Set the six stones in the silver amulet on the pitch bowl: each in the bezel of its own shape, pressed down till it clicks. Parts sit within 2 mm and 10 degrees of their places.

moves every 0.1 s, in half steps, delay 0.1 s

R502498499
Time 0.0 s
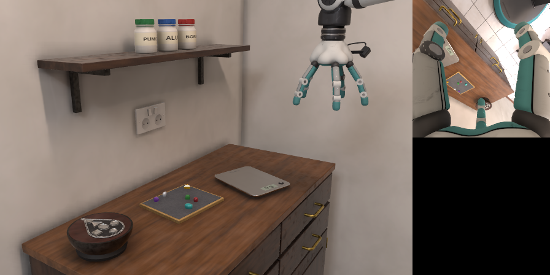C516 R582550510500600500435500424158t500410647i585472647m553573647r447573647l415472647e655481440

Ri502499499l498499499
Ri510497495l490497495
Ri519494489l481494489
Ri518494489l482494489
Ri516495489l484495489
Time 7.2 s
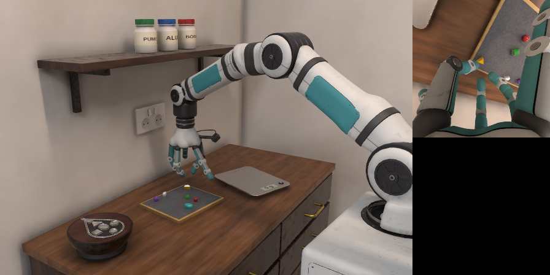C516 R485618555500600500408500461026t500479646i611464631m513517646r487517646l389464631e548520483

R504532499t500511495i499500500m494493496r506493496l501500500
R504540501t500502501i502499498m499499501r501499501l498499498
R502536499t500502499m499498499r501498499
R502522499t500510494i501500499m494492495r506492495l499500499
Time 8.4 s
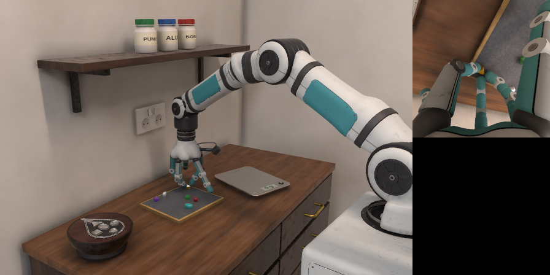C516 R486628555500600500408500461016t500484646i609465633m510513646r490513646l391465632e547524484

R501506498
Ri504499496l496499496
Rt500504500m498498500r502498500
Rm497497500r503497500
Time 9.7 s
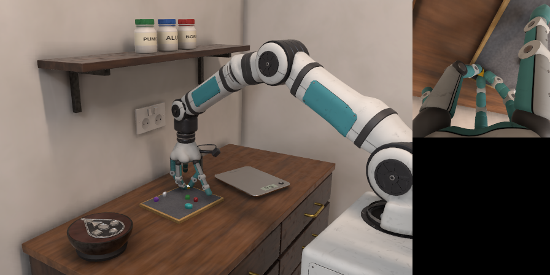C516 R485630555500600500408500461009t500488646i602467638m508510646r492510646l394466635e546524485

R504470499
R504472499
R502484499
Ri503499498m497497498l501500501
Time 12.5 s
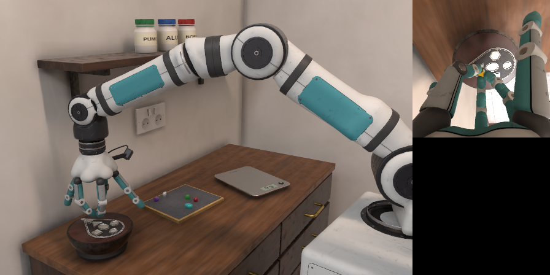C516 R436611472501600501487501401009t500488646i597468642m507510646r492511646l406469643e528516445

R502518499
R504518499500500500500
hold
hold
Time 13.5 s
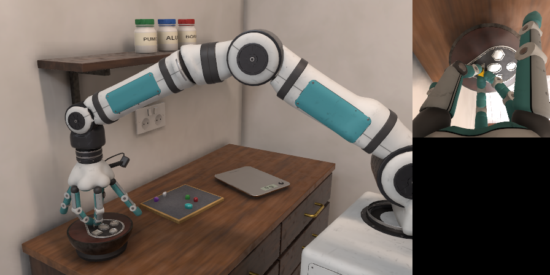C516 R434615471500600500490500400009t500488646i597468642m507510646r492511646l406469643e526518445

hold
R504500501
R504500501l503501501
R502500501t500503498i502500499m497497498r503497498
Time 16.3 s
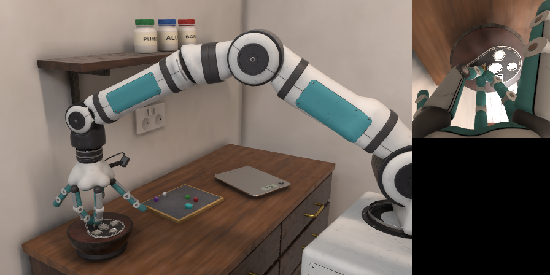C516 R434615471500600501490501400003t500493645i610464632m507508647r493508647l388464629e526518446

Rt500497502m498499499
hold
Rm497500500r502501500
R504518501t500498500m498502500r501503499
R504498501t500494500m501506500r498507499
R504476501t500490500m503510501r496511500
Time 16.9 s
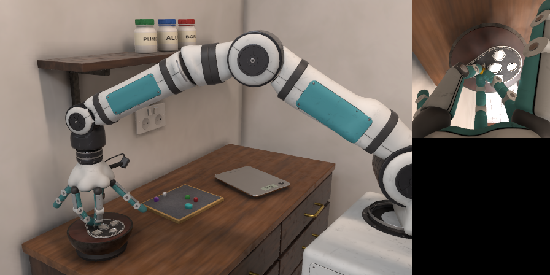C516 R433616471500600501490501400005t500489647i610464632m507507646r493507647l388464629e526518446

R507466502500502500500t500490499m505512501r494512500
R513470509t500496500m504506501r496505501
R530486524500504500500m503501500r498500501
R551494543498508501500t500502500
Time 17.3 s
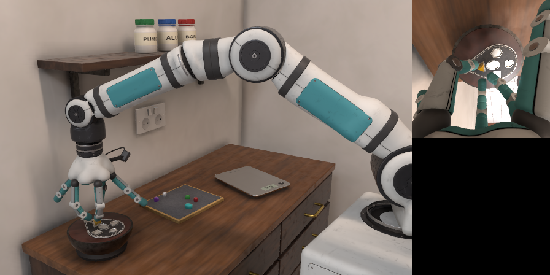C516 R434611472500600500489500401027t500478647i610464631m511518647r488518646l388464629e528516446

R568496559498510501500m500499500
R577496567500512500500i504499496
R580496570502512499500
R582498571500512500500
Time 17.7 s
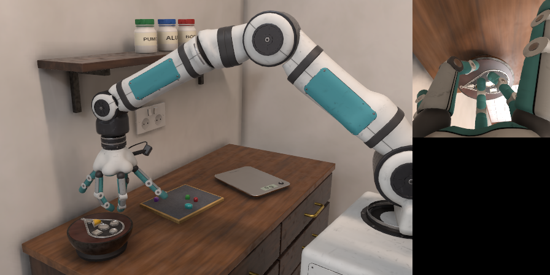C516 R448611483500600500482500402025t500480647i611464631m512517647r488517647l388464629e536508450

R582498571500512500500
R582498571500512500500i503499497
R582500571502512499500
R580506570501512498500
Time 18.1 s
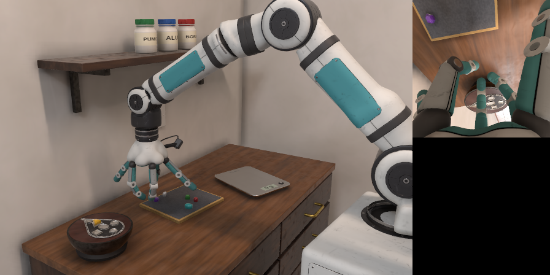C516 R465611499499600500473500404025t500480647i611464631m512517647r488517647l388464629e545502455

R577520567499512498500i502499498
R574538563500510500500
R559556551500508500500
R545564537502506499500
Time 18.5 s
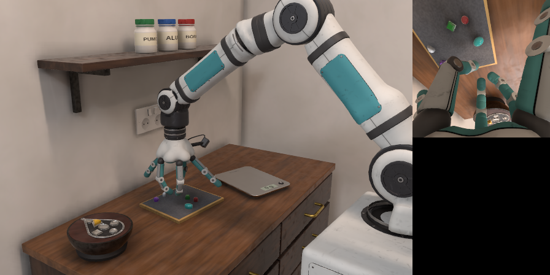C516 R482616514500600500465500406025t500480647i613463629m512517647r488517647l388464629e552500461

R525554520502504499500
R511534507
R504514501
Ri499500500
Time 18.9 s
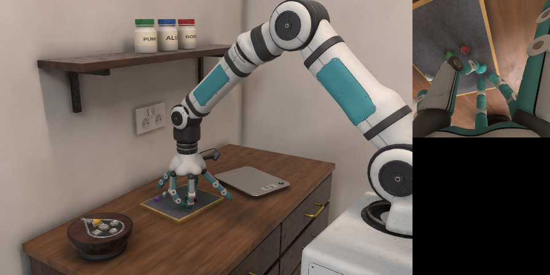C516 R488627519500600500462500408025t500480647i613463629m512517647r488516647l388464629e550504466

R502498499
Ri500500499
Ri502500498
Ri502500498
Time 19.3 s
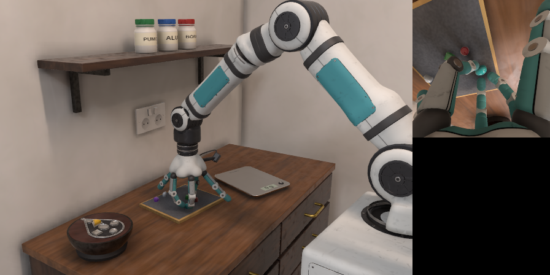C516 R488628519500600500462500408025t500480647i609464632m512517647r488516647l388464629e550504466

R502500499
R502506499i502499498
R502508499i502499498
R502506501
R502504501
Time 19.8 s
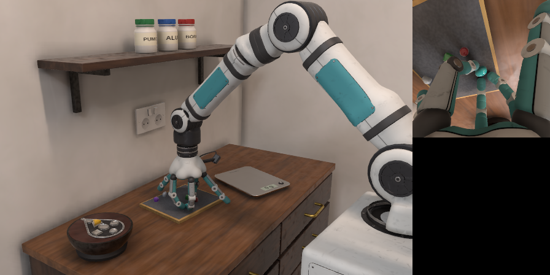C516 R488629519500600500462500408025t500480647i608465634m512517647r488516647l388464629e550505466

hold
Rt500502500i505498495m499498500r501498500
Rt500505500m497496500r503496500
Rt500505500m497496500r503496500
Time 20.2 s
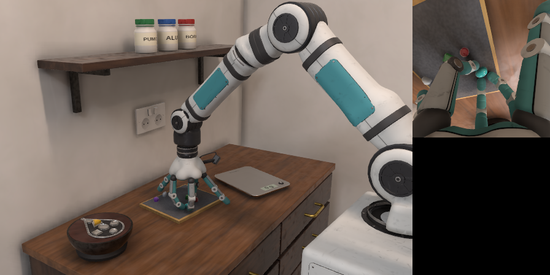C516 R488629519500600500462500408023t500481647i608465634m511516647r489516647l388464629e550505466

Rt500505500m497496500r503496500
Rt500501500r503495500
Rt500503498m498497498r501497498
Rt500507496i501500499m497495497r503496497l503501503
Ri497501502m497496496r503496496l506502505
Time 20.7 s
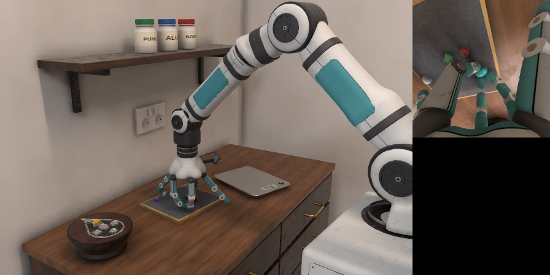C516 R488629519500600500462500408016t500484647i608464633m509513647r491512647l388464629e550505466

R504500499i495502504m497496497l506502505
R504496499i496502503l506502505
R502488499i498501501l506502505
R502476499l506502504
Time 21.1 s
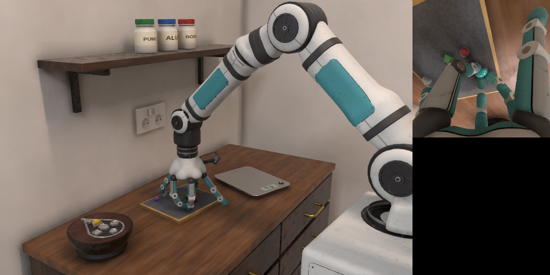C516 R488629519500600500462500408015t500485646i601467639m509513646r491513646l394466634e550505466

R502468499i501499499r502496498l506502504
R502478499l507502504
R502490501i503499498l507502504
Rm498495498l507502504
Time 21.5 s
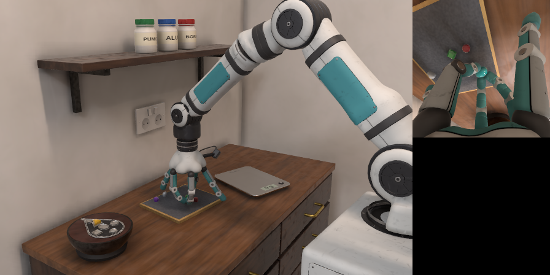C516 R488625519500600500462500408015t500485646i596469642m509513646r491513646l400468639e551503465

Rl506502503
R501494498l505502503
R493476490
R483454478500502500500
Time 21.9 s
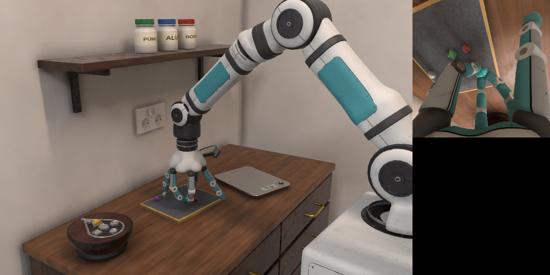C516 R488624519500600500462500408015t500485647i597468642m509513646r491513646l409470644e551503465

R468440464500504500500
R456438451498506501500
R443458438498508501500
R437480431500508500500
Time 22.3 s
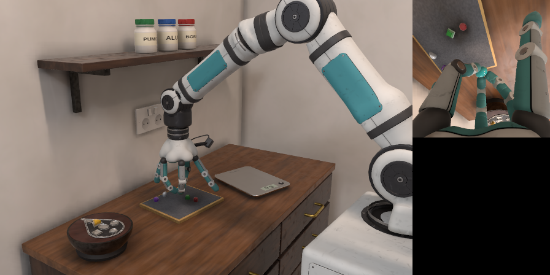C516 R481613511500600500459500409015t500485647i597468642m509513646r491513646l410471645e552499459

R434492428500508500500
R434496428500508500500
R434498428498508501500
R436500426498508501500
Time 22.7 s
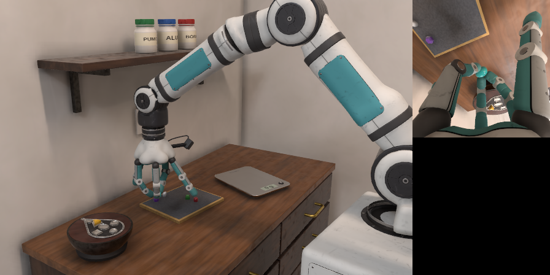C516 R466610496500600500453501412015t500485647i597468642m509513646r491513646l410471645e546501453

R434498426501508502500
R434498428501510502500
R437498429498510501500
R440498435498508501500
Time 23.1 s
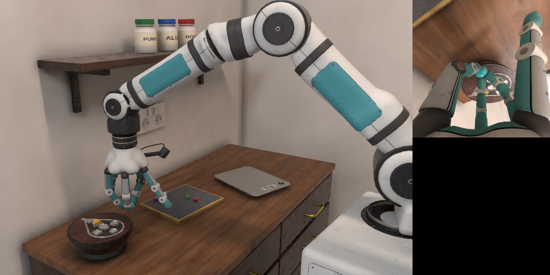C516 R451610480500600501447501415015t500485647i597468642m509513646r491513646l410471645e538505448

R453498448
R470498463501504502500
R487506483
R498516494
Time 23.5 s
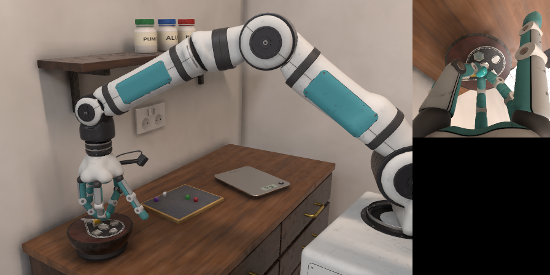C516 R440610468501600500443501418015t500485647i597468642m509513646r491513646l410471645e532511444

R502518501
R502516501
hold
hold
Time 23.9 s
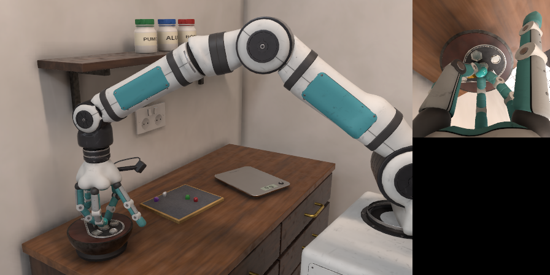C516 R439614467500600500443500418015t500485647i597468642m509513646r491513646l410471645e530512444

hold
R504500501
R504502501498502501500
R502502499
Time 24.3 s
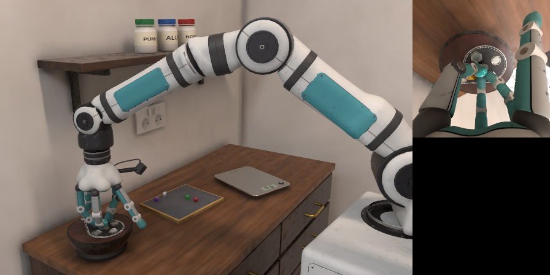C516 R439615467500600500443500418015t500485647i597468642m509513646r491513646l410471645e530512444

R502502499500502500500
hold
R504500501t500505497m498496498r502497499
Rt500502499i501500500m499499499r501499499
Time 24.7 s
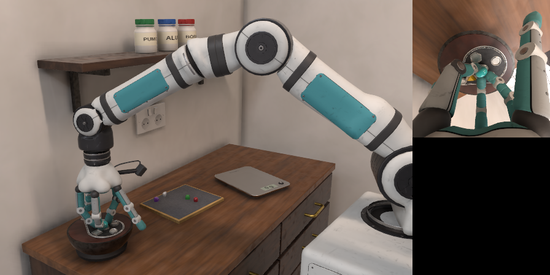C516 R439616467500600500442500419015t500485647i597468642m509513646r491513646l410471645e530513444

Rt500499500m501500500r500500499
Rm501500500r500500499
Rt500498500m501500500r499500500
Ri499500501m501501500r499501500
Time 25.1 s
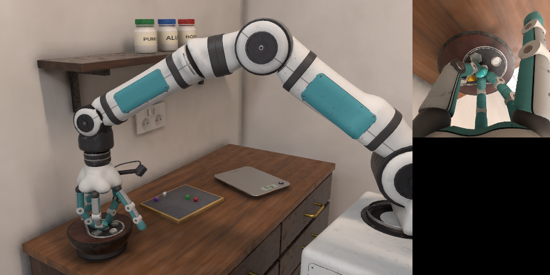C516 R439616467500600500442500419017t500484646i598468641m510514647r491514646l410471645e530513444

Rt500496500i500500501m502502499r498502500l498499499
hold
Rt500496501i501500500m501501500r499501500
Rt500496501
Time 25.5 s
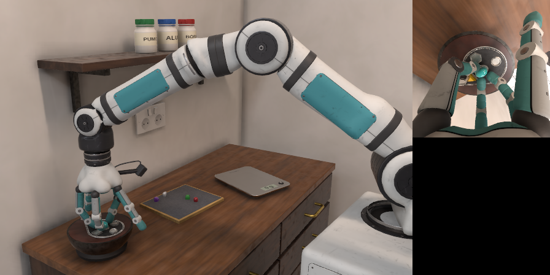C516 R439616467500600500442500419022t500482646i597469642m511516646r489515646l409471644e530513444

Rt500497501
hold
Rt500498501i500500501
R502498499
R502488499t500498502i500499500
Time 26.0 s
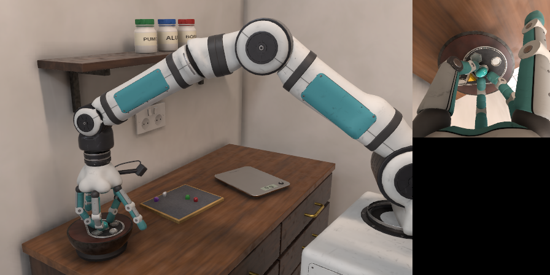C516 R439616467500600500442500419023t500480646i599468641m512516647r489516646l409470644e530513444

R502480499t500500501i513496490m499499500r500499500l478493485
R502478499t500505500i515495488m497496500r502497500
R504484499t500507499
Rt500506499m497496500r503497500
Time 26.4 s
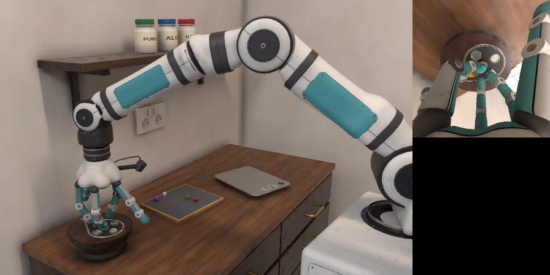C516 R439613467500600500442500419019t500482647i609465633m510514647r490514646l390465632e531512444

Rt500506500m497496500r503497500
Rt500505500m497496500r503496500
R502498501m497496500r503496500
Rt500503498m498497498r501498499
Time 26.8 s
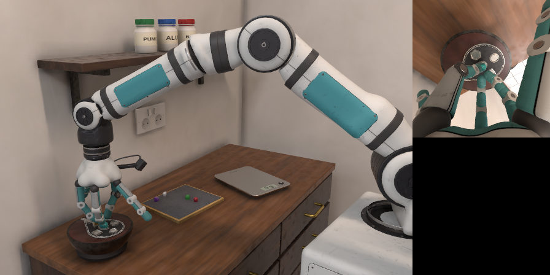C516 R439612467500600500442500419008t500489647i613463629m507510647r492511647l387464629e531511443

Rt500508495i498501502m495493495r504494496l502501502
R502498499t500500501i500500499m499499500r502499500l500500499
R502500499t500498502i500500499l500500499
R502510499l499499499
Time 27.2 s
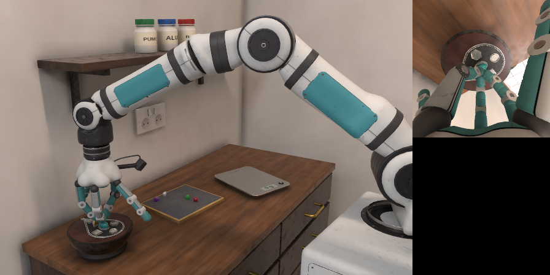C516 R439612467500600500442500419002t500492646i611464630m507507646r493508646l389464630e531511444

R504520501
R504524501i500500501
R504528501i501500500
R502528501t500499501m498500499r501499499
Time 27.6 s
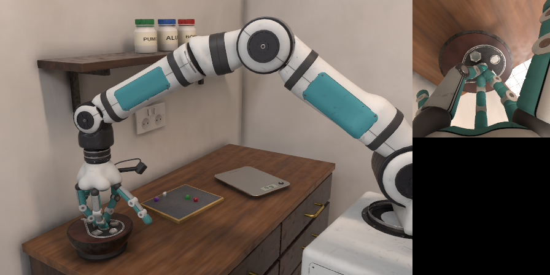C516 R439614467499600500442500419004t500491646i613463629m507508647r493508647l387463629e530512444

hold
Rt500498501r502499499
Rm497500499
R504522501t500495501m498502499r501501499
R504502501t500491502m500506500r498504500
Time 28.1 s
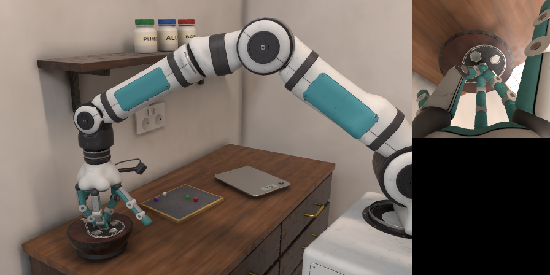C516 R439615467500600500442500419004t500491646i612464630m507508647r493509647l387463629e530513444

R508482506t500486502i502499498m503509500r496508499
R519472521t500486502m504508500r495508500
R534474542501502502500t500496500m503504500r497504500
R549486565501504502500t500502500i500500499m502501501
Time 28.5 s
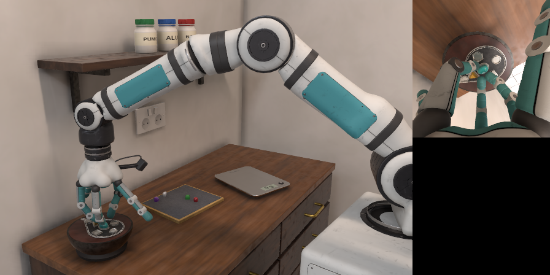C516 R440612469500600500442500419022t500479647i613464630m509515646r490514646l387463629e532511444

R558494581500506500500m501499501
R562498588500506500500t500502499
R565498589500506500500
R565498589500506500500i500500501
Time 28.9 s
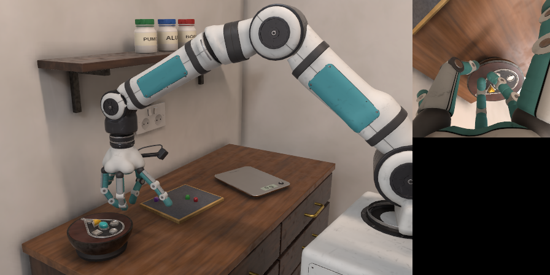C516 R452611486499600500439499421023t500480647i612464629m511516647r489516646l387463629e539506450

R564498587500506500500
R564498587501508498500i500500501
R565498589502508499500
R565500589500506500500
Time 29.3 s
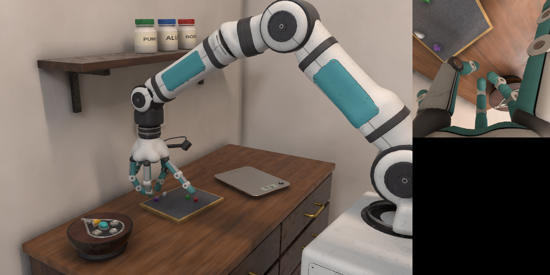C516 R466611505500600499435499424023t500481646i613463629m511515647r489516646l387463629e545504458

R564504587500506500500
R559520584502506499500
R557538579502504499500i502499498
R547558565500504500500
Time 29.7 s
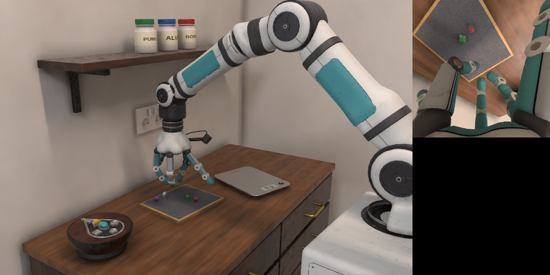C516 R479613524499600500431499427023t500481646i611464631m511515647r489516646l387463629e550505466

R535566548500504500500
R520554525
R509534508
R504514501
